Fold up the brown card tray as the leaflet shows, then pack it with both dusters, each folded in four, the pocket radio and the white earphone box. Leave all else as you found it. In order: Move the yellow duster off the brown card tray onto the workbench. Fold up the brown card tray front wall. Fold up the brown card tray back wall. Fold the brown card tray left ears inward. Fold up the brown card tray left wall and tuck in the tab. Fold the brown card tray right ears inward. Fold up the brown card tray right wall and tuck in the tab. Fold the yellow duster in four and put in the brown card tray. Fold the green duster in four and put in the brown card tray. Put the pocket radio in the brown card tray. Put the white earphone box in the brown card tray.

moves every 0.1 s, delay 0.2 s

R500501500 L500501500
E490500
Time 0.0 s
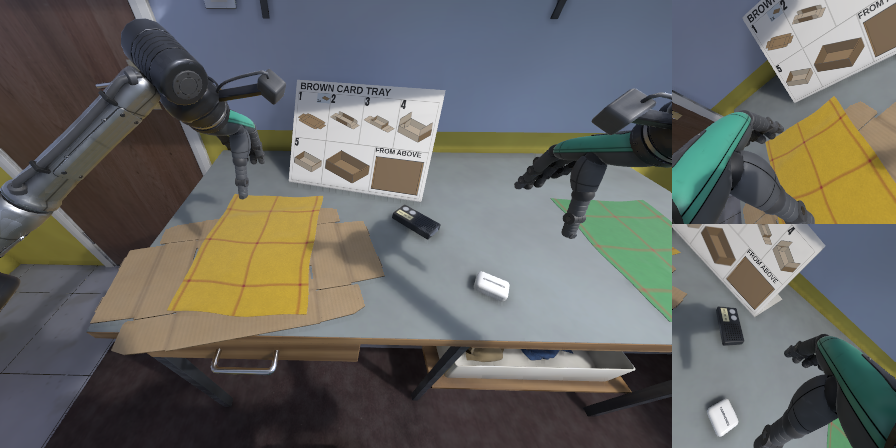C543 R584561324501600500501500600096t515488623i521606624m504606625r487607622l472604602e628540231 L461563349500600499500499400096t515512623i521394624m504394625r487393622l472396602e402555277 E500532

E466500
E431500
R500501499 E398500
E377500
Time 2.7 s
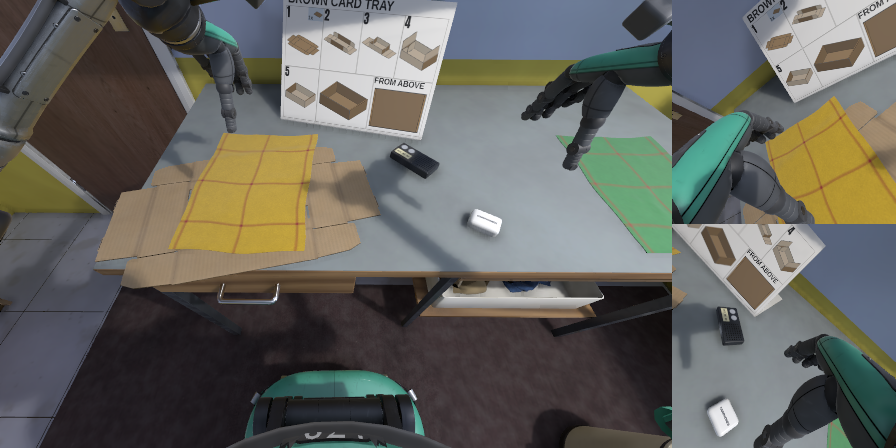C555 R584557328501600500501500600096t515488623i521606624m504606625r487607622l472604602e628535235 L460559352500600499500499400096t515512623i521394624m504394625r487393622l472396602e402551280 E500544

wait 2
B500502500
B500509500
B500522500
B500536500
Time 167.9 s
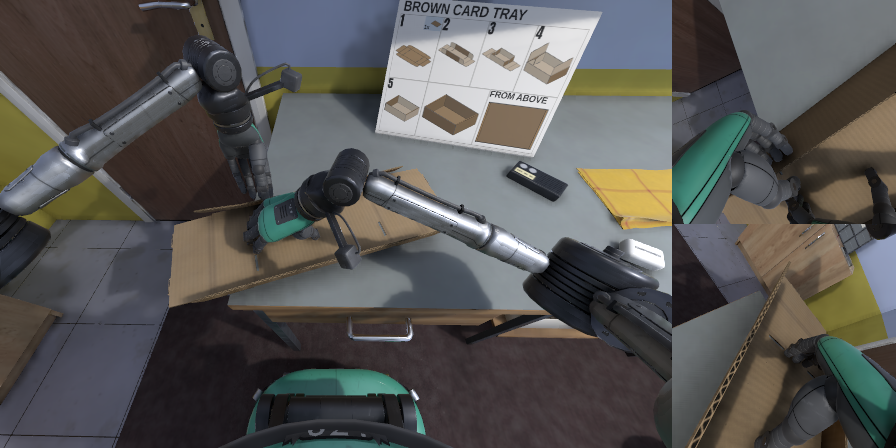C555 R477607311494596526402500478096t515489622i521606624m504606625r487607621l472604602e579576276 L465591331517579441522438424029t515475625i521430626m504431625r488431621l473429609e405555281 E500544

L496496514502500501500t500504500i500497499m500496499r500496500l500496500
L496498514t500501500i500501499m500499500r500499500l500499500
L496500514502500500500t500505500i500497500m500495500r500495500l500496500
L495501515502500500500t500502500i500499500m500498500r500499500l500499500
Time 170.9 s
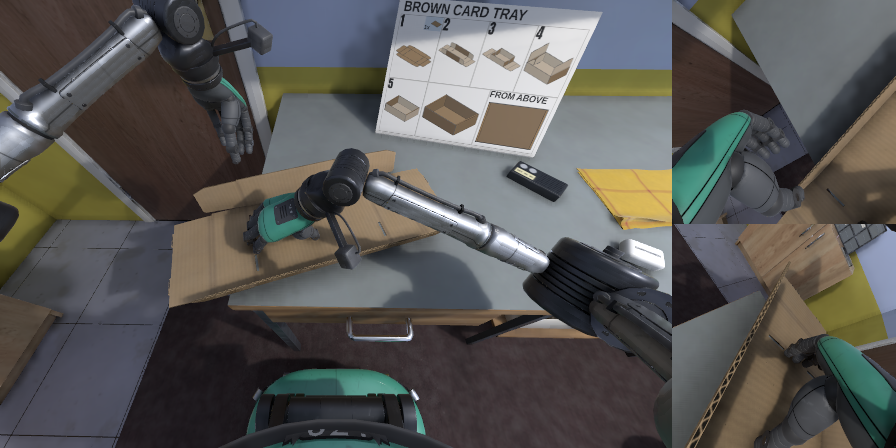C555 R477607311494596526402500478096t515488622i521605624m504606625r487607621l472604602e579576276 L454581347501591458503458409051t515486624i521420625m504420625r488420622l472418609e402549281 E500544

R506507505499502503500 B498497511
R507507506499503502500 B497497513
R508507507499503502500 B497496516
R509507508499503502500 B496495518
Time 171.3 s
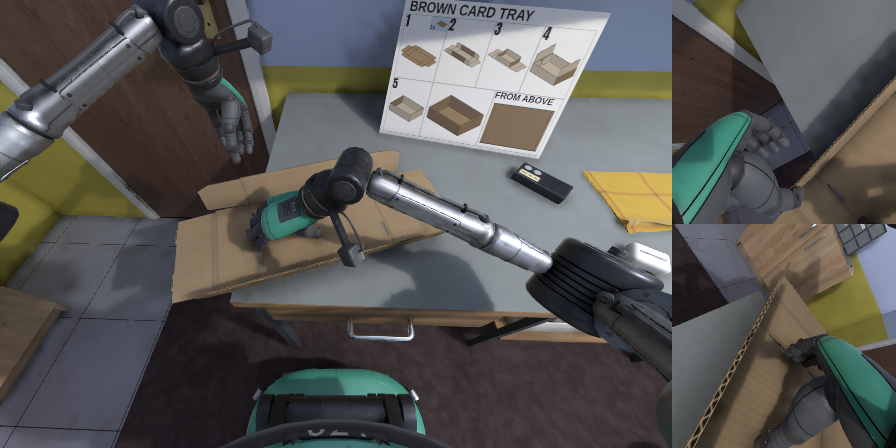C555 R479607313495597526402499481096t515488622i521605624m504606625r487607621l472604602e580576276 L454581347501591458503458409051t515486624i521420625m504420625r488420622l472418609e402549281 E500544

R510507508500504502500 B496494520
R511507508500504502500 B496494521
R512507508499504502500 B496494523
R512507509499504502500 B495494524
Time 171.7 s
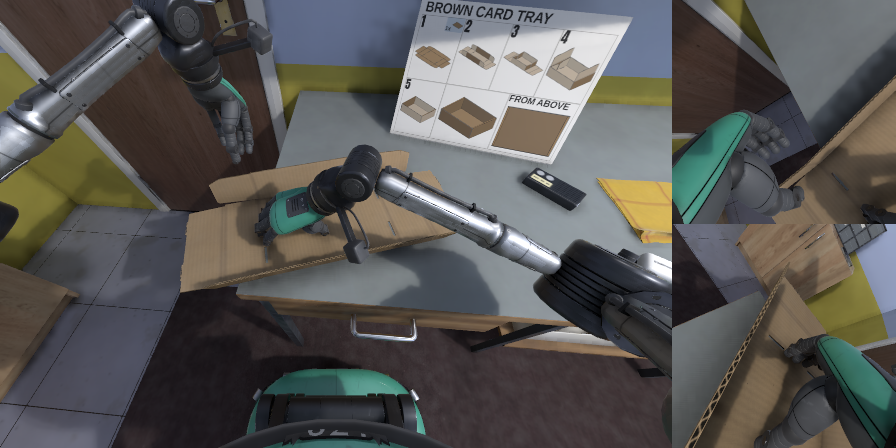C555 R483607315496596526401500486096t515489622i521606624m504606625r487607621l472604602e582576275 L454581347501591458503458409051t515486624i521420625m504420625r488420622l472418609e402549280 E500544

R512507509499504502500 B495494524
R513507508500504502500 B495494524
R513507508499505503500 B495493525
R513507508499505503500 B495493524
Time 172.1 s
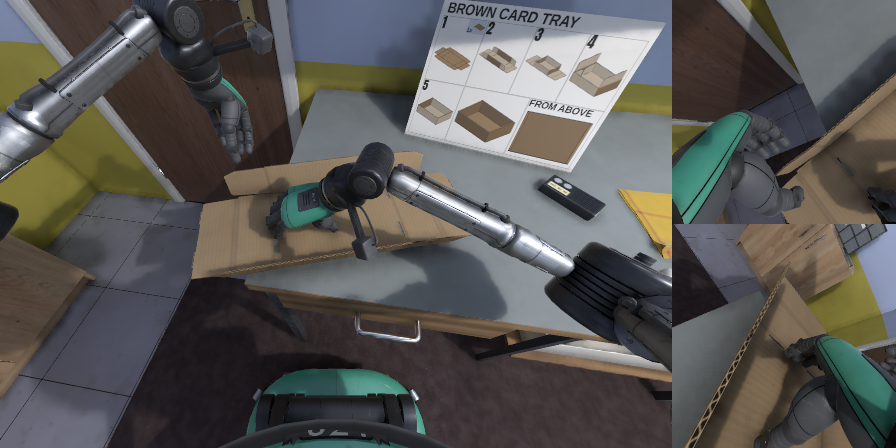C555 R487607318498597526400500493096t515488622i521605624m504606625r487607621l472604602e586575274 L454581347501591458503458409051t515486624i521420625m504420625r488420622l472418609e402549280 E500544

R512507507499504502500 B495494523
R512507507500504502500 B496495522
R511507507500504502500e511498495 B496495521
R510507506500504502500t502504501 Le498496500 B496495520
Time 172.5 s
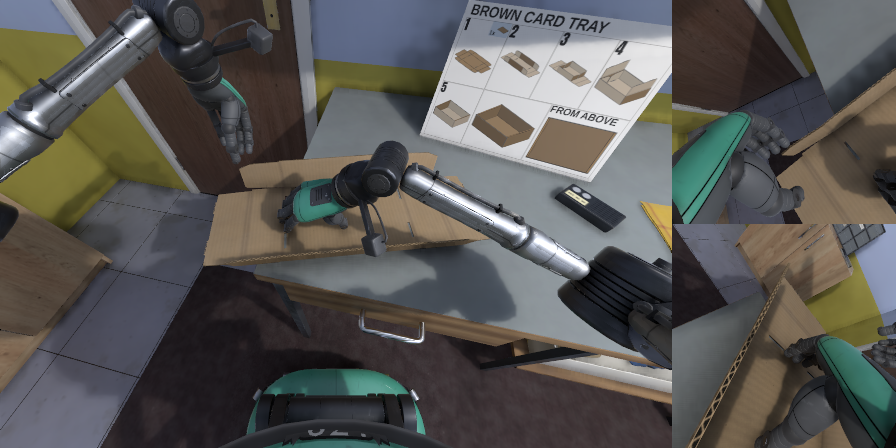C555 R492607321499597526400500499096t514488622i521605624m504606625r487607621l472604602e589575272 L454581347501591458504458409051t515486624i521420625m504420625r488420622l472418609e401549280 E500544

R509507505500503502500 B496495518
R508507504499502502500 B497495516
R507507504499502502500 B497496513
R506507504500502502500 B498497510
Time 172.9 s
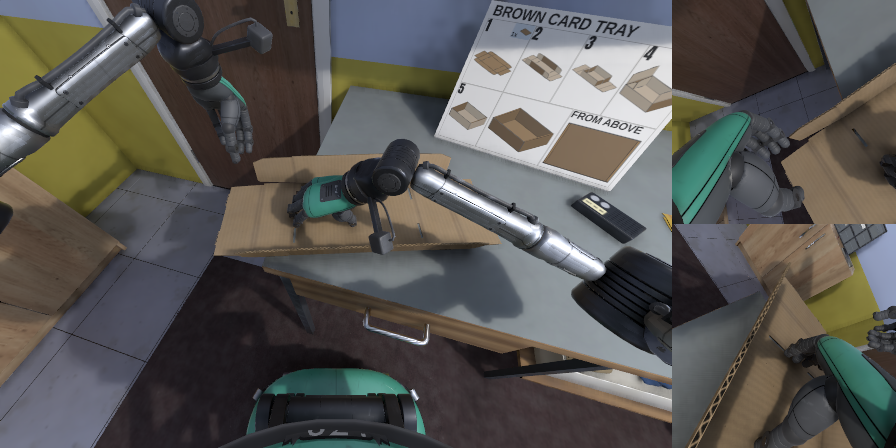C555 R497607323501596527400500505096t515487622i521605624m504606625r487607621l472604602e592573271 L454580347501591458503458409051t515486624i521420625m504420625r488420622l472418609e401547281 E500544

R504507503 L500502501 B499498508
R503507502i499500500 B499499505
R502507501499500503500
hold
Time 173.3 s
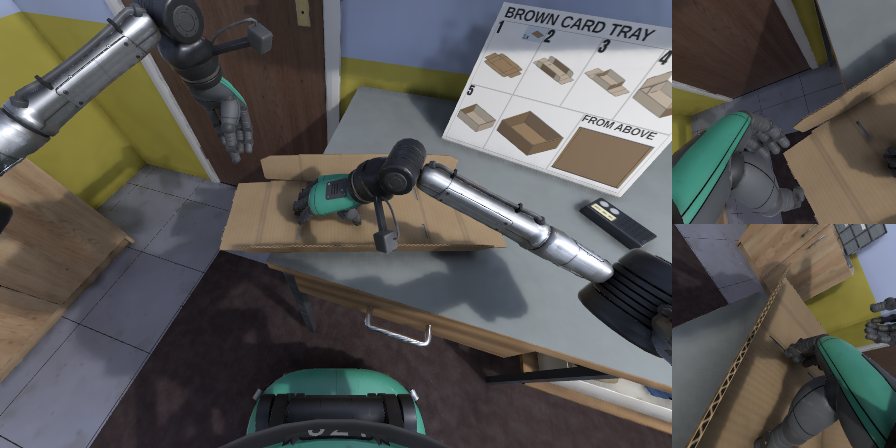C555 R499607324502596527400500507096t516487622i521606624m504606625r487607621l472604602e593573270 L454580347501591458503458409051t515486624i521420625m504420625r488420622l472418609e401548281 E500544

hold
R500507501500500502500i501500500
hold
hold
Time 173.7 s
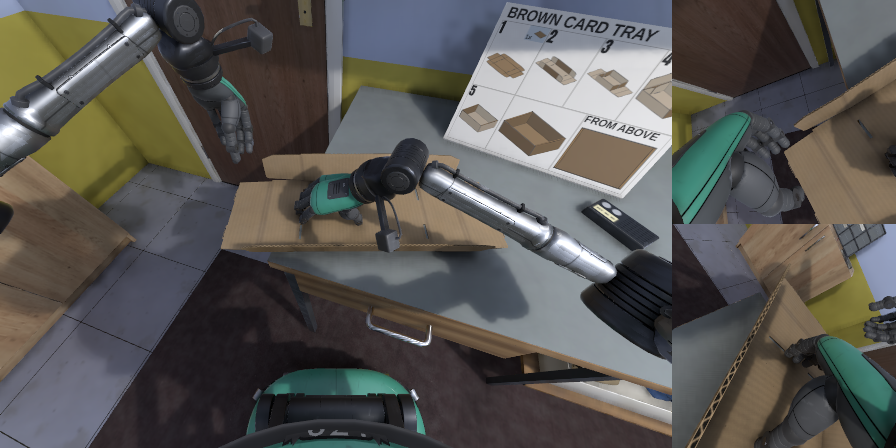C555 R499607324501596526400499508096t515488622i521606624m504606625r487607621l472604602e593573270 L454580347501591458503458409051t515486624i521420625m504420625r488420622l472418609e402547281 E500544

R500501501500500500500
hold
Rt502502500
R500502499t500499501
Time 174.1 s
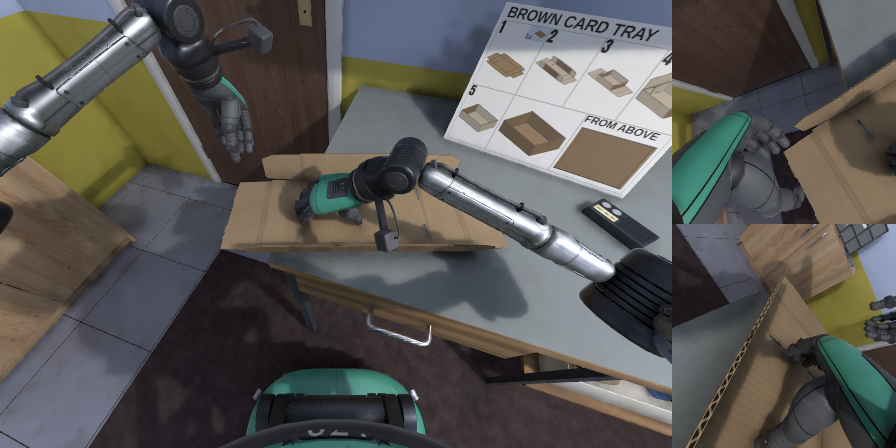C556 R499607324503596526400501508096t516491623i521606624m504606625r487607621l472604602e593573270 L454580347501591458503458409051t515486624i521420625m504420625r488420622l472418609e402547281 E500544

hold
Rt500499500
Rt500499499 L500501501
L501501502501501500500
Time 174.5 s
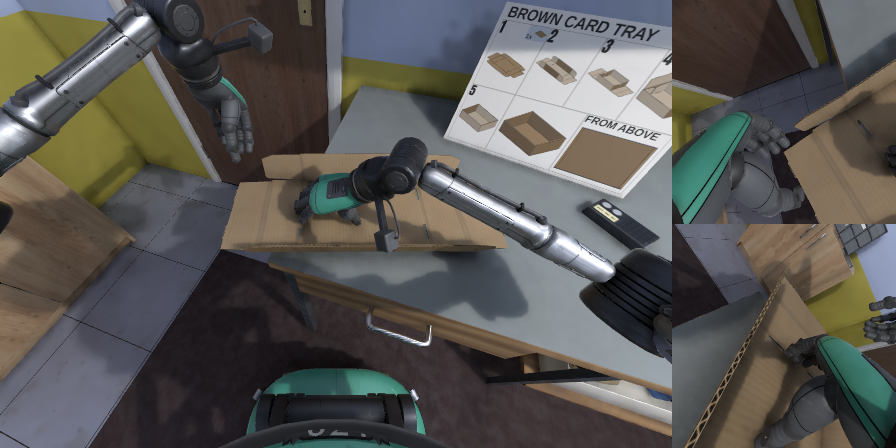C556 R499607324502596526400500508096t515490624i521606624m504606625r487607621l472604602e593573270 L454580347501591458503458409051t515486624i521420625m504420625r488420622l472418609e402547281 E500544

R500501500 L504500505502503500500
R500499500499500501500 L507499510504506499500
R500497500498500501500t501501500 L510498515506508499500t500501500r500499500l500499500
R501497501498500500500t500499500 L511497518507509499500
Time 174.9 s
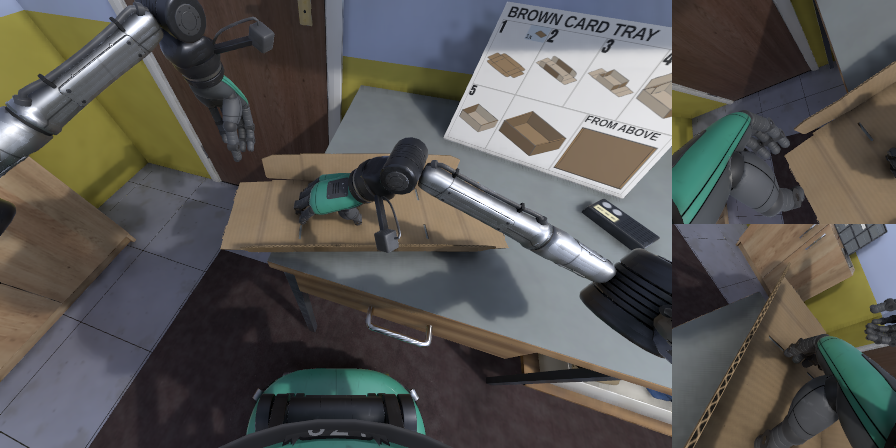C556 R499607323502597526400500508096t515489623i521606624m504606625r487607621l472604602e593573270 L455580349500592460499460408051t515486624i521420625m504420625r488420622l472418609e403547282 E500544

R500496501 L513496519508509499500i500499500m500499500
R500496500499500500500 L512496519508509499500
R500496500498500500500 L512497518508510499500
R501497500498500500500 L511498517508511499500
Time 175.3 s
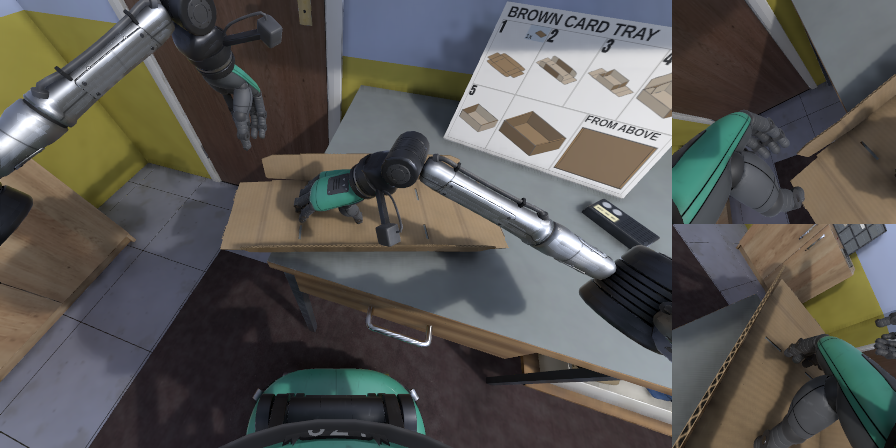C556 R499605324501597524400500508096t515488623i521606624m504606625r487607621l472604602e593572271 L460578357497595470487470406052t515486624i521420625m504420625r487419622l472417610e407547284 E500544

R503497501498500500500 L511498515508511498500t500501500r500499500l500499500
R506498501498500501500 L508499512509512496500
R509498502498500501500 L505501508509514494500
R510499502498500501500 L503502505509516493500
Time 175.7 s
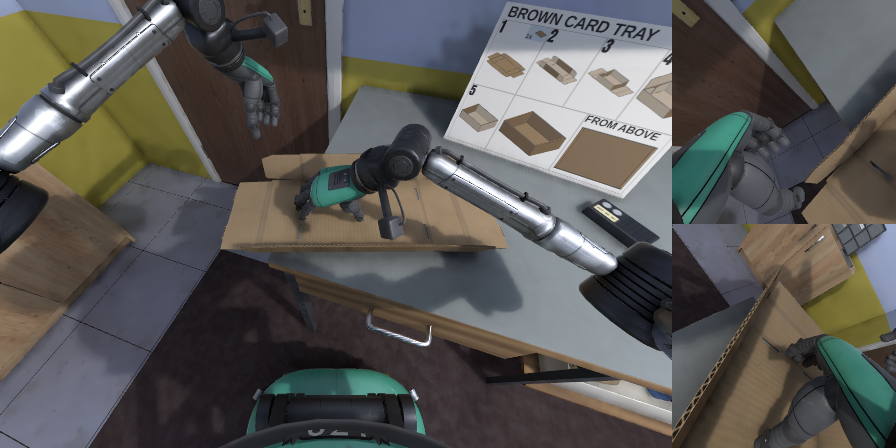C556 R500603324501598521400499508096t515488623i521606624m504606625r487607621l472604602e593571271 L464577364496598482470481406053t514487624i521419625m504419625r487419622l472416609e408547285 E500544

R511500503498500500500 L502502504509516493500
R512500503497499500500 L503502504509516493500
R513500502497499500500 L503502504509516493500i500499500m500499500
R513500502498500501500 L503503503509517493500
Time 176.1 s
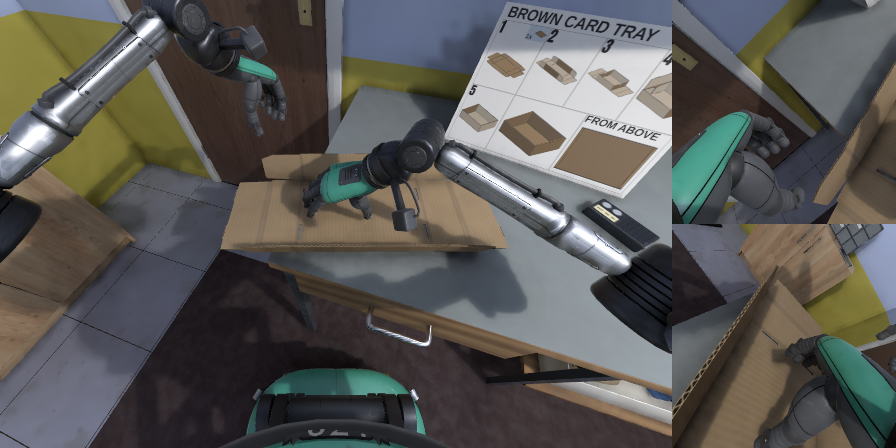C556 R505602325500598518400499507096t515488623i521606624m504606625r487607621l472604602e596570270 L466578367502600495449497414053t514487624i521419625m504419625r487418622l472416609e405551282 E500544

R513500503498500501500 L502503503510517492500
R512499503497500500500 L502503504510516492500
R512499503497500500500 L501503504509516493500t501501500r500499500
R512500503498500500500 L502503504509516493500
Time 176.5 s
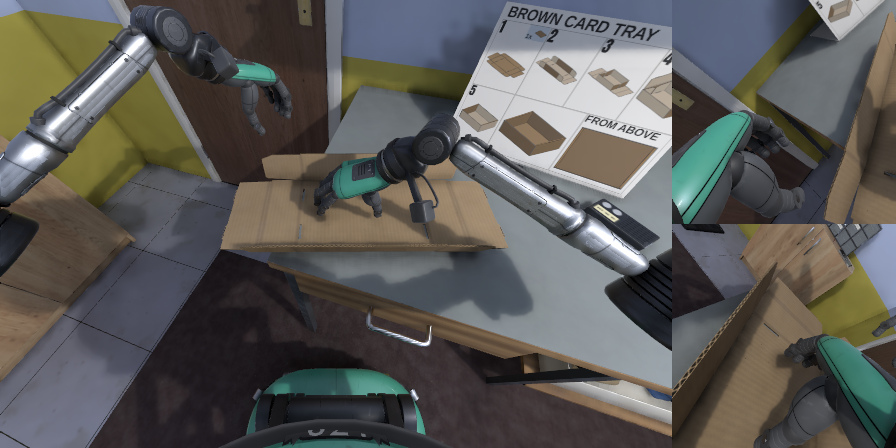C556 R510602326499599514400498507096t515488623i521606624m504606625r487607621l472604602e598569269 L467578369513599507430514430054t514487624i521418625m504418625r487418622l472416609e403555279 E500544

R513501503498500500500 L502503504508516493500
R513501502497500500500 L503504503507517492500
R514501503497500501500 L502506502506517491500
R515502503496500501500 L502507500505517491500
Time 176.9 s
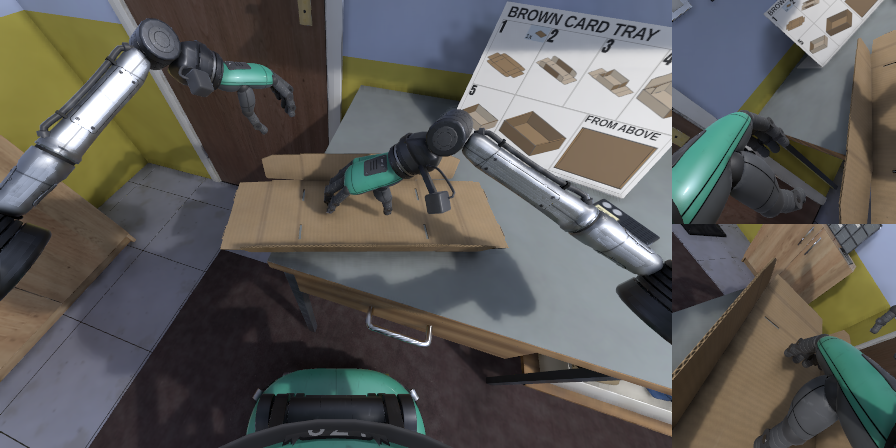C556 R515601327499599511400498507096t515488623i521606624m504606625r487607621l472604602e600568267 L468579371526596514418529450055t515488624i521418625m504418625r487418622l472416609e405559279 E500544

R516502503496500500500 L502508499504517491500
R516503503496501500500 L502508498503518491500
R516503503497501500500 L502509499503518490500
R516503503497501500500 L501508499503517491500
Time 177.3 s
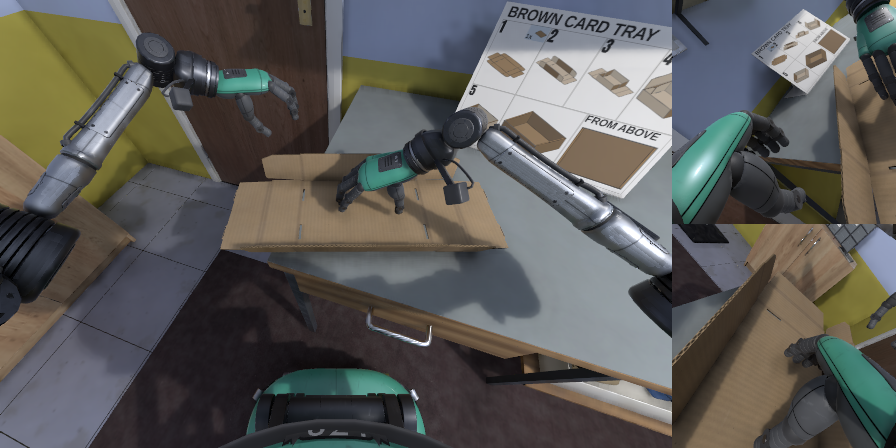C556 R522602328498600505400497508096t515488623i521606624m504606625r487607621l472604602e603567266 L470581370542590511414543473055t515488624i521418625m504418625r487417622l472416609e411561282 E500544

R515503502497500500500 L502510498502516492500
R513504502497500500500 L502510498502513493500
R510504501 L504512497501510494500
R507504500499500500500 L503514495501507496500
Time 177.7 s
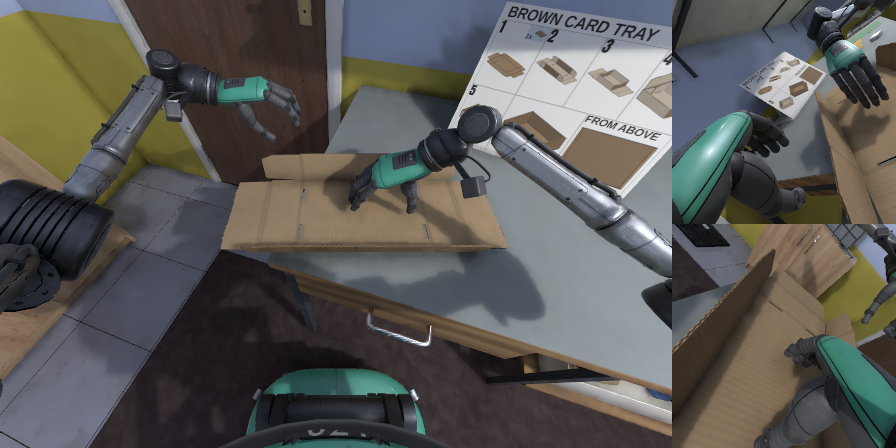C556 R528603328498600501400497508096t515488623i521606624m504606625r487607621l472604602e604566265 L471585369554584503416555494055t515488624i521418625m504418625r487417622l472416609e421559288 E500544

R505505500 L504515494500506498500
R504505500 L503515495500504499500
L503512497500503499500
R502502500 L501508497
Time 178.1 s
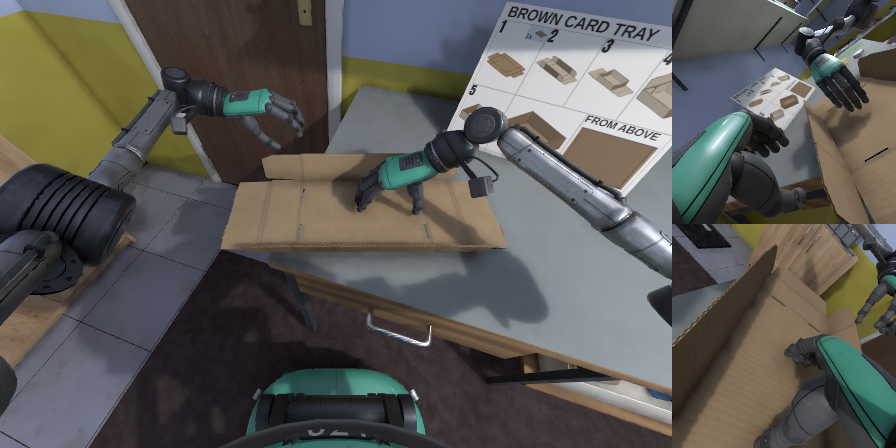C556 R530604328498600500400498508096t515488623i521606624m504606625r487607621l472604602e605566264 L473590367558581499419558501055t515488624i521418625m504418625r487417622l472416609e427557290 E500544

R501502500 L501504499
hold
L500501500
hold
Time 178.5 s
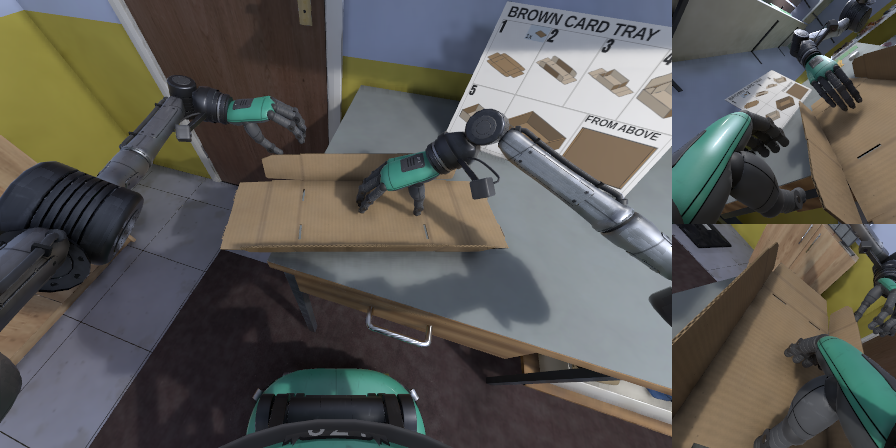C556 R531605329498600500400498508096t515488623i521606624m504606625r487607621l472604602e605567263 L473592366559581498419559503055t515488624i521418625m504418625r487417622l472416609e428557290 E500544

hold
hold
hold
L500500499
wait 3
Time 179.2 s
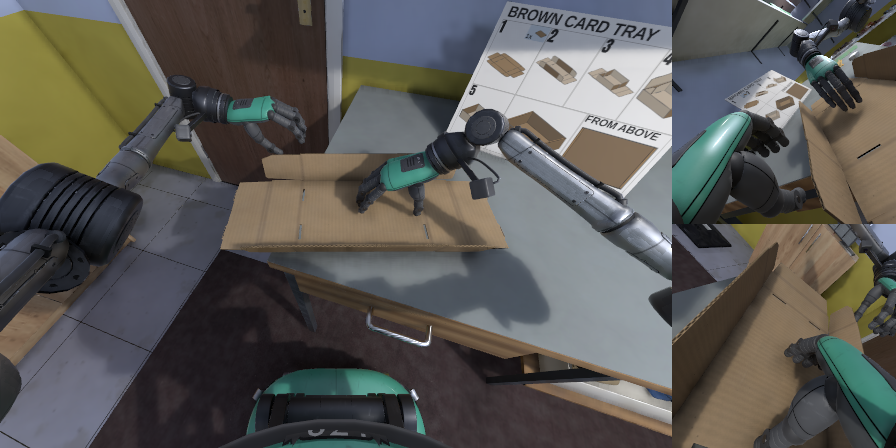C556 R531605328498600500400498508096t515488623i521606624m504606625r487607621l472604602e605567263 L473592366559581498419559502055t515488624i521418625m504418625r487417622l472416609e427558290 E500544

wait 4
R500502500 L500501499
R500504500 L499501498
R500506500 L498500496
R500507500 L497500494
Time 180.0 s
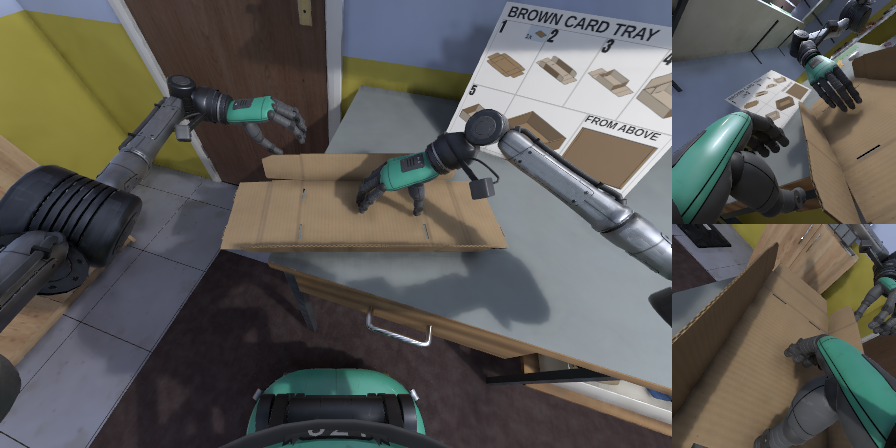C556 R531605329498600500400498508096t515488623i521606624m504606625r487607621l472604602e605567263 L473592366559581498419559502055t515488624i521418625m504418625r487417622l472416609e426558289 E500544

R500507500 L497500493
R499506499 L497500492
R500507499 L497500491e486506492
L497501489e484507490
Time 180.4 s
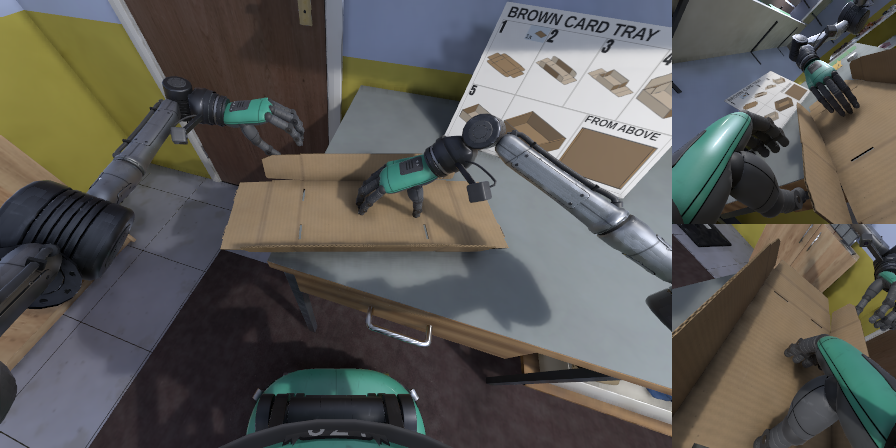C555 R531607329498600500400498509096t515487622i521606624m504606625r487607621l472604602e605567263 L472591363559581498419559503055t515488624i521418625m504418625r487417622l472416609e422562287 E500544

R500507500 L498499487e484510488
L500499485e484513486
L501499484e484512486
Rt500502500 L502500484
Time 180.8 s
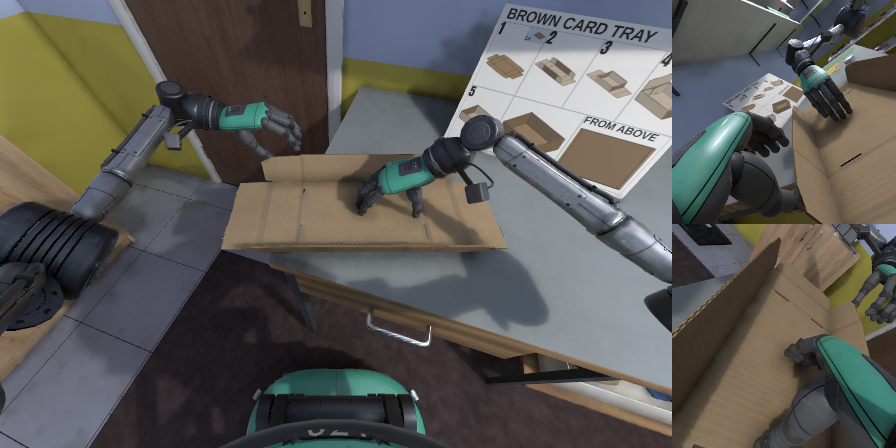C555 R530607329498600501400498509096t515487622i521606624m504606625r487607621l472604602e605567264 L471591358558581498419558503055t515488624i521418625m504418625r487417622l472416609e416566282 E500544

R501507499 L503500485
Rt500503500 L505499485
Rt500505501 L507499485
Rm501499501 L508499486
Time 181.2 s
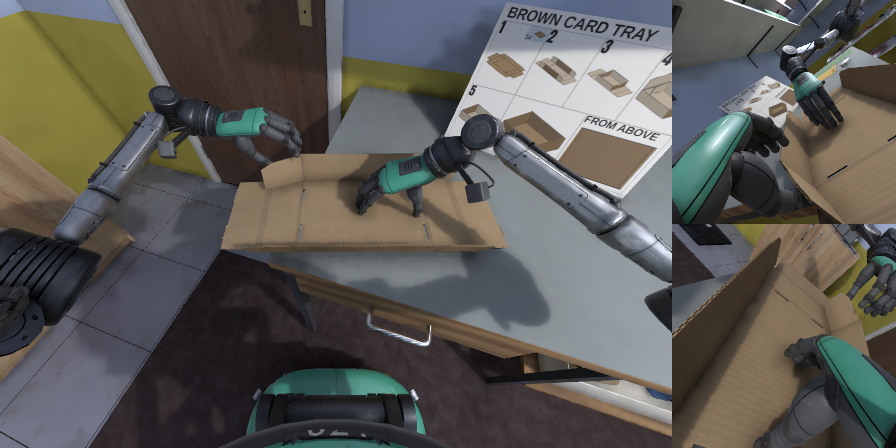C555 R531607329498600501400498509096t515487622i521606624m504607625r487607621l472604602e605567264 L473590351559581499419559503055t515488624i521418625m504418625r487417622l472416609e410570276 E500544

L509500487
L511500488
L512500489
Rt500505501 L513500491
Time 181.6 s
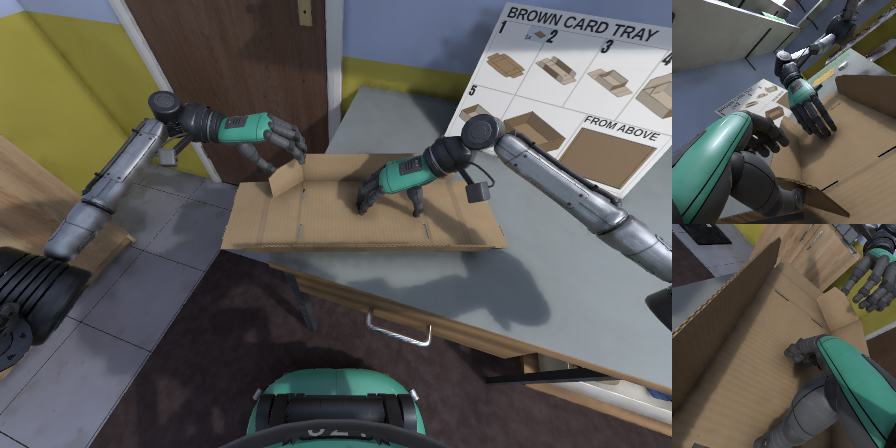C555 R531607329498600501400498509096t515487622i521606624m504607625r487607621l472604602e605567264 L476589346559581498419559502055t515488624i521418625m504418625r487417622l472416609e408573271 E500544

L514500492
L515500493
R500508499499500501500m500498500 L516501495t500499500
L517501497
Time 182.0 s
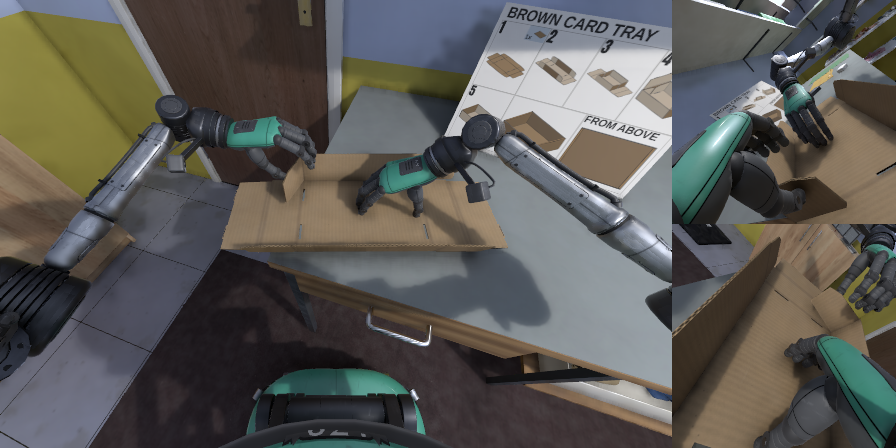C555 R531607329499600501400498509096t515488622i521606624m504607625r487607621l472604602e605567264 L482589342558581498419559503055t515489624i521418625m504418625r487417622l472416609e407575270 E500544

Rm500497500 L517501498e503499503
Rm500497501 L517501500
L516501501
Rm500496501 L515502502
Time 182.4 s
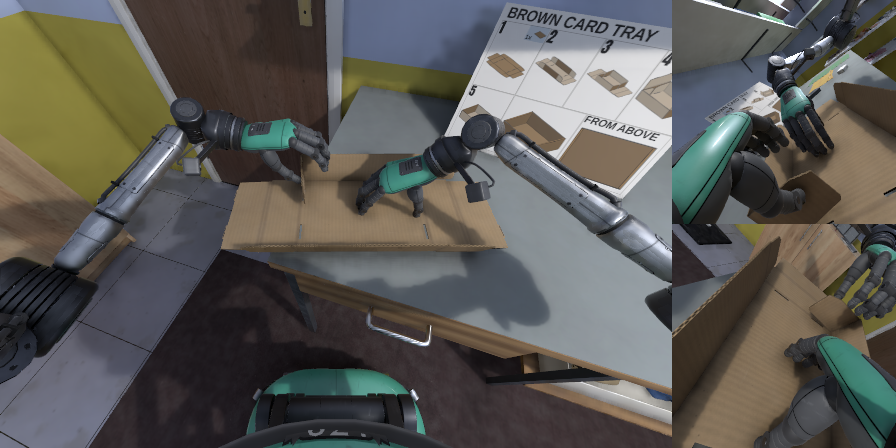C555 R531607329499600500400499509096t515488622i521606624m504608625r487607621l472604602e605567264 L489589341559581498419559503056t515489624i521418625m504418625r487417622l472416609e409575271 E500544

L514501504
L512501505
L511502505t501498500
Rm500496501 L509503505
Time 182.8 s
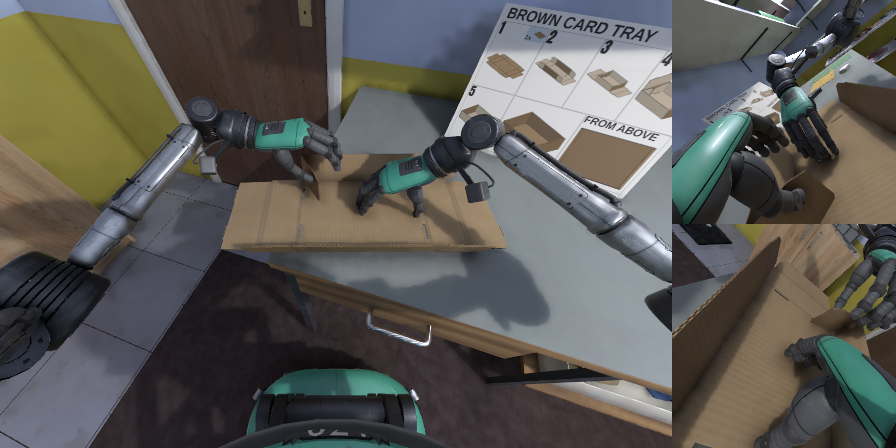C555 R531607329499600500400499509096t515488622i521606624m504607625r487607621l472604602e605567264 L494589342559581498419559503056t515489624i521418625m504418625r487417622l472416609e413576273 E500544

Rm500495501 L507502504
L505501503
L503502502
hold
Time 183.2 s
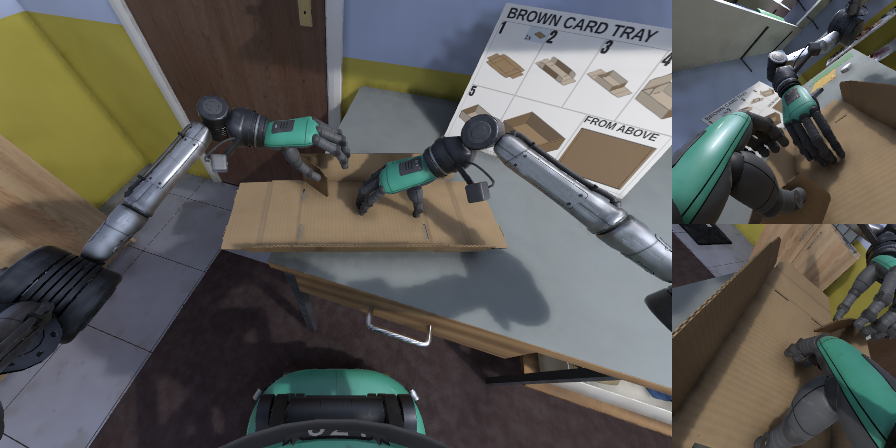C555 R531607329499600500400499509096t515488622i521606624m504607625r487607621l472604602e605567264 L497589343559581498419559503055t516488624i521418625m504418625r487417622l472416609e415575274 E500544

hold
Rm499494501 L500501501t499499501
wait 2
Lt499500500
L500502501
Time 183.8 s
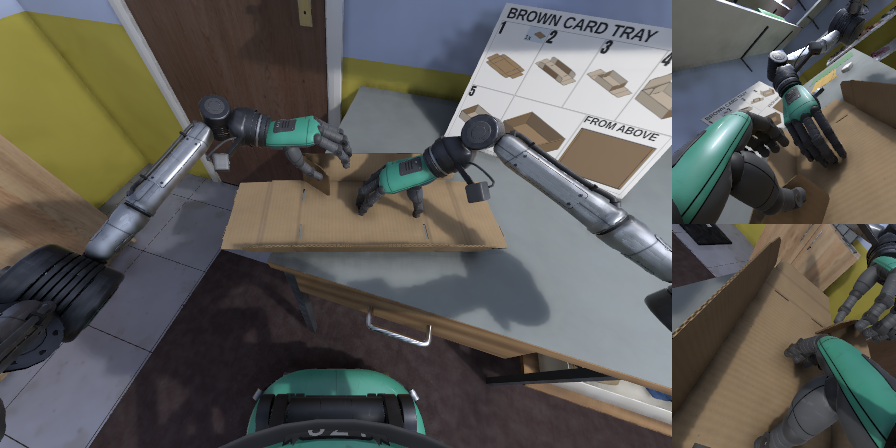C555 R531607329499600500400499509096t515488622i521606624m503606625r487607621l472604602e605567264 L498589344559581498419559503054t515487625i521418625m504418625r487417622l472416609e415576275 E500544

hold
Rm500495501 Lt500500499
L501502501
Lt500501499
hold
Rm501495501 L500502501
hold
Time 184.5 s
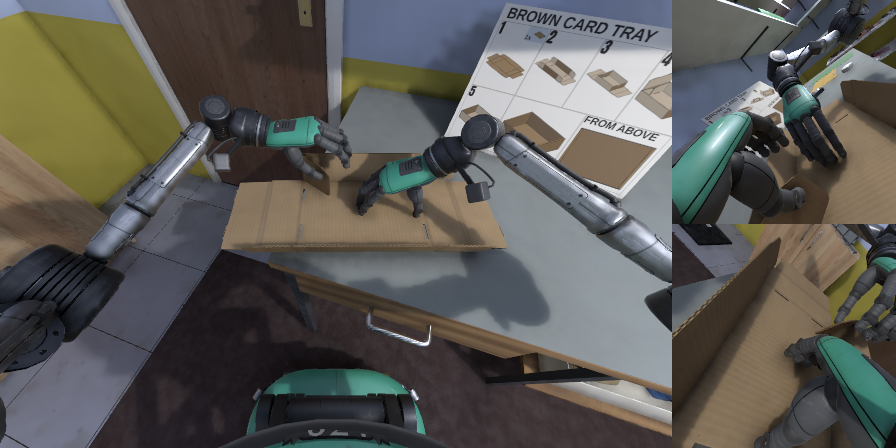C555 R531607329499600500400499509096t515488622i521606624m504606625r487607621l472604602e605567264 L498589344559581498419559503055t515488624i521418625m504418625r487417622l472416609e415576275 E500544

Rm501495502
hold
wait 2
L498501500
L493501497
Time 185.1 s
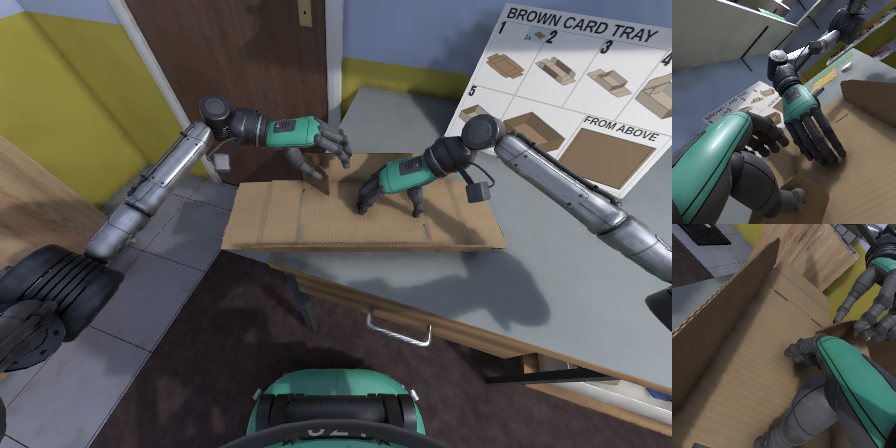C555 R531607329498600501400498509096t515488622i521606624m504606626r487607621l472604602e605567264 L498589344559581498419559503055t515488624i521418625m504418625r487417622l472416609e415576275 E500544

L487501495t499500501
R499508499m500495500 L484502495
L482501496
L481501499
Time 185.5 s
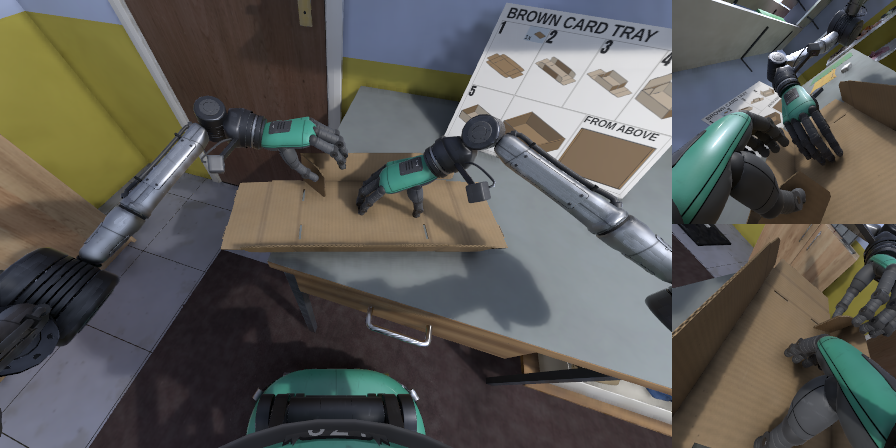C555 R531607329498600501400498509096t515488622i521606624m504606626r487607621l472604602e605567264 L494589342559581498419559503055t515489624i521418625m504418625r487417622l472416609e412576272 E500544

L481501500t500499500
Rm500496501 L480502502
L480502504
L480503507
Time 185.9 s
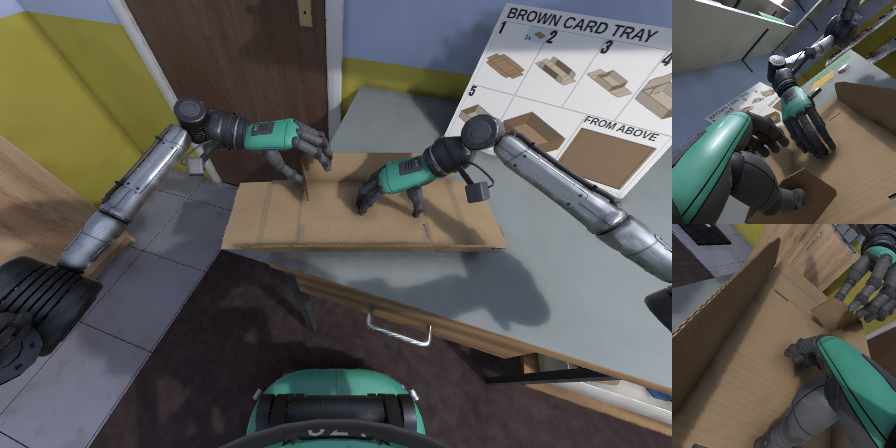C555 R531607329498600500400498509096t515487622i521606624m504606625r487607621l472604602e605567264 L486589341559581498419559503055t515489625i521418625m504418625r487417622l472416609e409575270 E500544

Rm500497501 L480503507e494493503
L481502499
L480502489
L480501480
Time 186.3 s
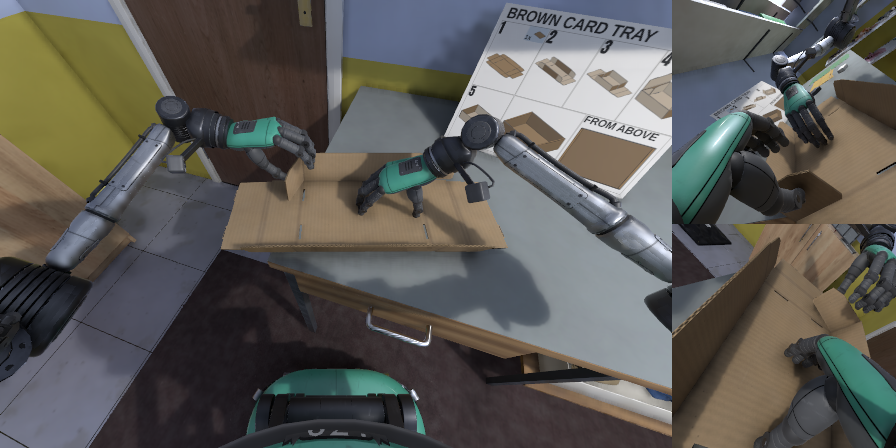C555 R531607329498600500400498509096t515487622i521606624m504606625r487607621l472604602e605567264 L478589343559581498419559503055t515488625i521418625m504418625r487417622l472416609e406574269 E500544

L480501475
L481501473
Rm500498501 L481502472
L484502471
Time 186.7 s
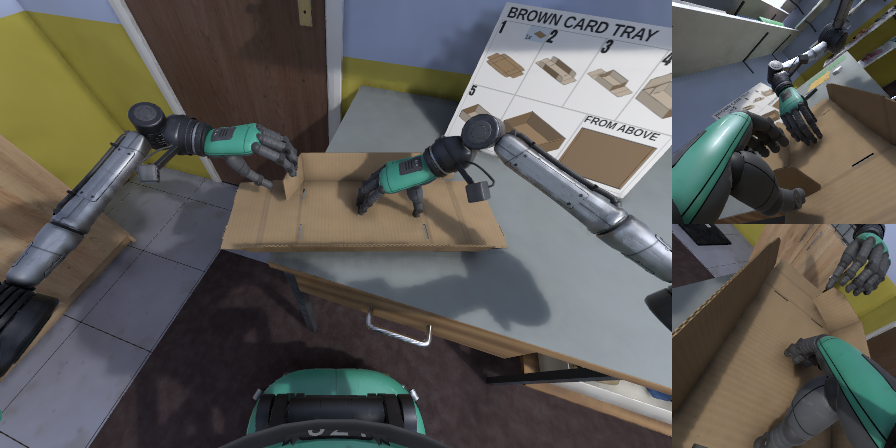C555 R531607329498600500400498509096t515487622i521606624m504606625r487607621l472604602e605567264 L470589335559581499419559503055t515488625i521418625m504418625r487417622l472416609e397574260 E500544

L486503470e479493473
L487504470e480490472
L488504469e481489472
L489504469e482488472
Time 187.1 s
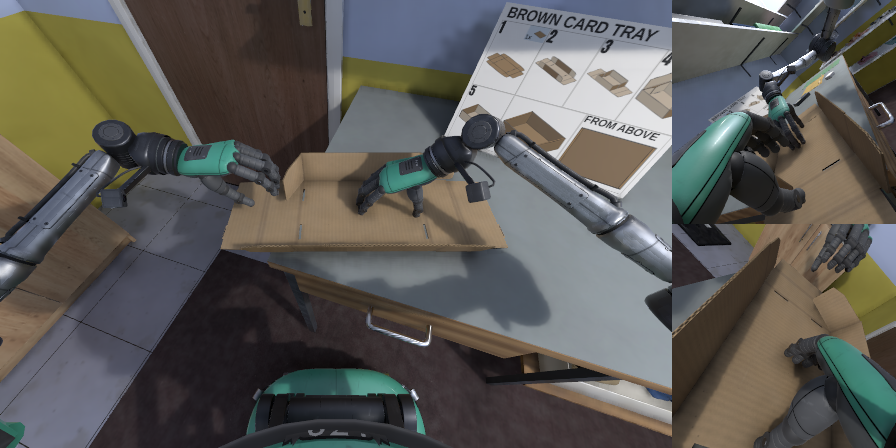C555 R531607329498600500400498509096t515487622i521606624m504606626r487607621l472604602e605567264 L463589322559581499419559502055t515488625i521418625m504418625r487417622l472416609e388571248 E500544

Rm500499500 L491505469499501500500e483486473
L494505471
Rm501499500 L498505472
L502505473
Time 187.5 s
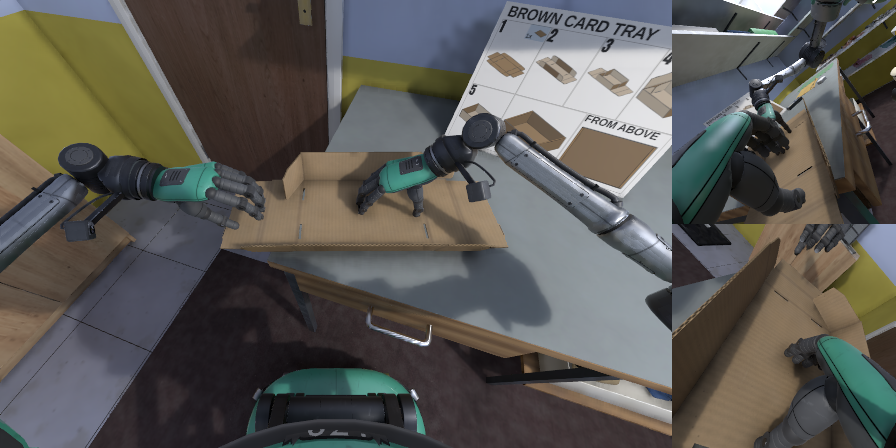C556 R531607329498600500400498509096t515488622i521606624m504606625r487607621l472604602e605567264 L459590309559581498419559503055t515488625i521418625m504418625r487417622l472416609e381566236 E500544

L505505475
L510505481
L514505488e498496496
L518504495e501502502
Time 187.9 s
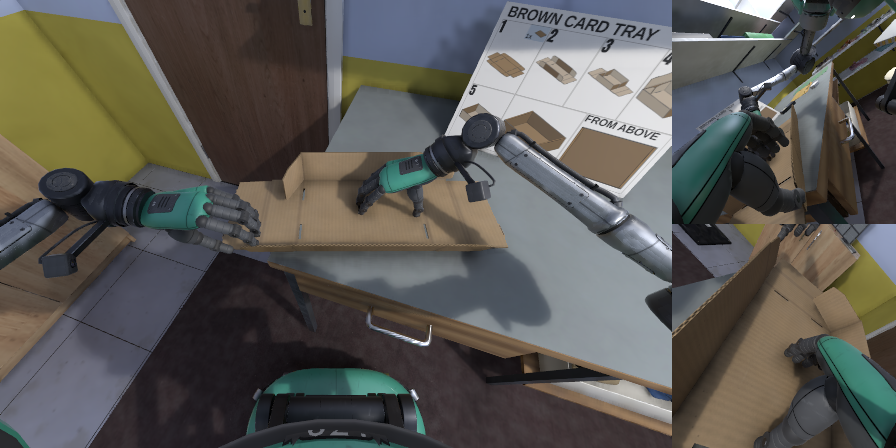C555 R531607329498600500400498509096t515488622i521606624m504606625r487607621l472604602e605567264 L459591298558581498419558503055t515488625i521418625m504418625r487417622l472416609e378561228 E500544

L519504499e503506505
L517504501
Rm500500501 L514505503
L512504504
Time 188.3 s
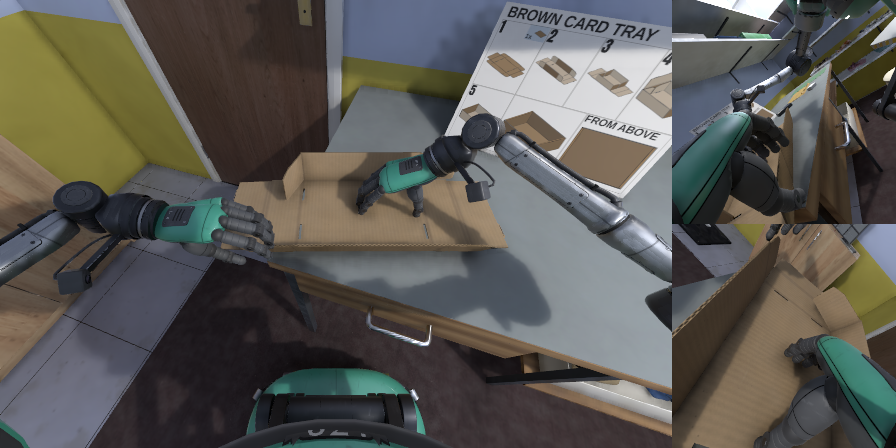C555 R531607329498600501400498509096t515488622i521606624m504606625r487607621l472604602e605567264 L467593296558581498419559503055t515488625i521418625m504418625r487417622l472416609e379563230 E500544

L511504504
L508503503
hold
hold
